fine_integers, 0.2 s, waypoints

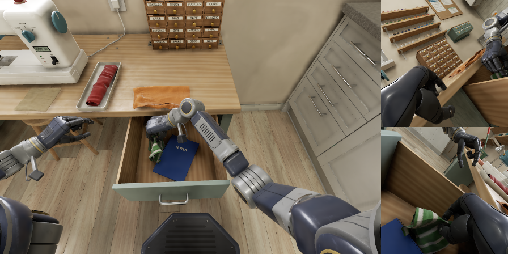R 465 150 132, -1 21 -98, -2 98 21, 0, tips 15 39 123, 17 54 124, 7 45 62, -10 43 56, -22 42 51. L 456 380 229, 57 -48 -67, -51 43 -74, 22, tips 15 -21 124, 15 -73 125, 7 -44 74, -10 -40 66, -21 -39 59. Base. Head 0 55. Camera 105 2 744, 57 0 -82, 0 -100 0
46465,15037,13231,336,-31197,-3381,0,1539,3879,12303,1667,5388,12409,691,4470,6230,-995,4275,5598,-2181,4179,5108,45628,38008,22851,-10926,23552,-10484,2221,1511,-2099,12429,1505,-7279,12534,655,-4362,7419,-971,-3996,6593,-2106,-3893,5913,0,0,0,7,9609

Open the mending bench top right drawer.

46443,14601,12958,339,-31225,-3318,0,1715,5439,11691,1949,3898,11780,688,4475,6226,-1006,4301,5578,-2121,4098,5129,45619,37995,22862,-10926,23553,-10481,2249,1520,-2160,12429,1496,-7267,12520,650,-4360,7343,-976,-3988,6593,-2161,-3909,5828,-1,-1,0,14,9605
